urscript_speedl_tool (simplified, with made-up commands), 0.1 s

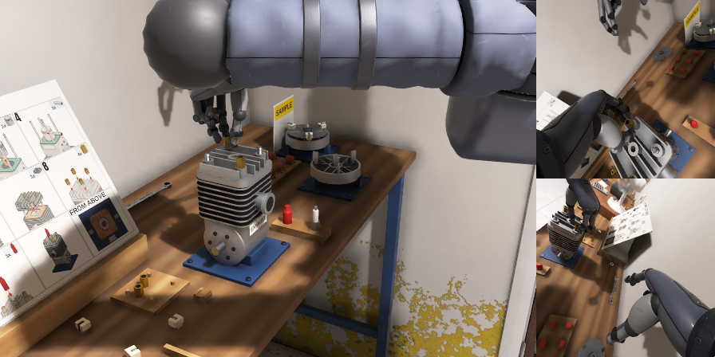R -114 287 1236, 0 100 0, -69 0 -73, 96, tips 15 -12 123, 24 104 125, 7 106 125, -10 40 66, -21 39 59. L -75 361 953, 1 100 0, 64 -1 -77, 19, tips 15 -30 124, 24 -63 126, 6 -64 125, -10 -41 66, -22 -40 60. Base. Camera 1380, -1 42 91, 100 1 0

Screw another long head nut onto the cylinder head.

right: speedl(in_tool([0.000, 0.000, 0.000, 0.00, 0.00, 0.00]), a=5)
right: rq_move(0)
right: set_thumb([0.000, 0.000, 0.000])
right: set_index([0.000, 0.000, 0.000])
right: set_middle([0.000, 0.000, 0.000])
right: set_ring([0.000, 0.000, 0.000])
right: set_little([0.000, 0.000, 0.000])
left: speedl(in_tool([0.000, 0.000, 0.000, 0.03, 0.00, -2.13]), a=5)
left: rq_move(203)
left: set_thumb([0.000, 0.000, 0.000])
left: set_index([0.000, 0.000, 0.000])
left: set_middle([0.000, 0.000, 0.000])
left: set_ring([0.000, 0.000, 0.000])
left: set_little([0.000, 0.000, 0.000])
set_base([0.000, 0.000, 0.00])
